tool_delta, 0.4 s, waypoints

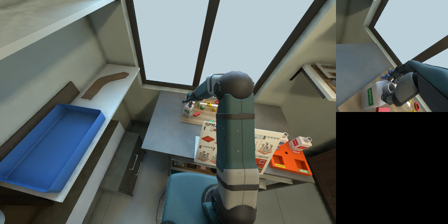R 163 707 630, 2 100 0, -6 0 100, 34, tips 16 22 125, 24 71 125, 6 71 126. Base. Camera 855, 0 79 61, 100 0 0

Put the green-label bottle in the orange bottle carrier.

R497497500498521529499t500500500i500500500m500501500
